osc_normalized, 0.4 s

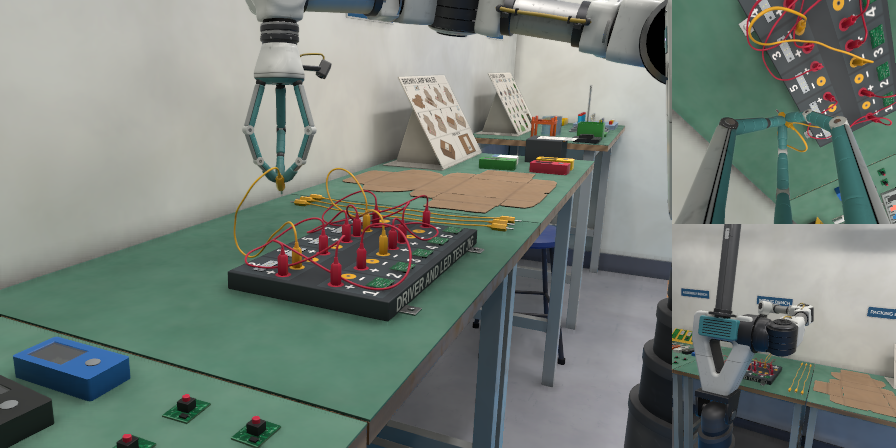R 623 95 928, -4 9 -100, -48 87 10, 2, tips 0 -4 197, 10 3 198, -8 2 198. Base. Camera 107 947 1102, 42 -87 -25, -90 -44 1

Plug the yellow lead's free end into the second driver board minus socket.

[-0.397, 0.213, 0.001, 0.392, 0.186, 0.020, 1.00, 0.000, 0.000, 0.000, 0.000, 0.000, 0.000, 0.000, 0.000, 0.000, 0.000, 0.000, 0.000]
